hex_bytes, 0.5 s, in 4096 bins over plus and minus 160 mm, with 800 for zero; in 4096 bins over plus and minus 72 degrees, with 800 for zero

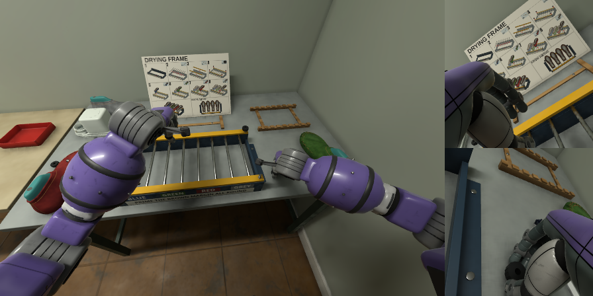R 207 536 348, 0 100 0, 39 0 92, 19, tips 15 29 124, 24 63 125, 6 63 125, -10 40 63. L -160 358 379, -3 97 25, 12 25 -96, 32, tips 15 -23 124, 24 -70 125, 6 -71 125, -10 -41 66. Base. Head -7 49. Camera 552, 0 75 66, 100 0 0

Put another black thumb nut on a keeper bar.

8247C76758008007C7F4B8008008008017E47F68017ED8038008017C9800800800800800800A91800800800800800800800800800800800800800800800800800
